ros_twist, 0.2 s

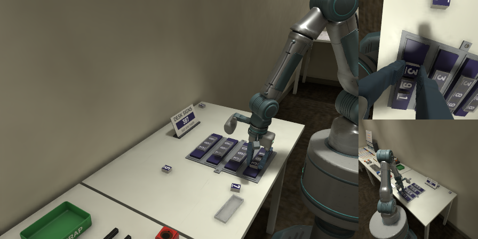R 318 263 33, 10 -6 -99, 99 8 10, 30. Base. Camera -28 1178 678, 54 -72 -44, -80 -60 -1

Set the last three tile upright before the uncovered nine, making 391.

twist: {linear: {x: -0.004, y: -0.009, z: -0.008}, angular: {x: 0.18, y: -0.14, z: -0.01}}
gripper: {position: 0.021}
cmd_vel: {linear: {x: 0.000, y: 0.000}, angular: {z: 0.00}}
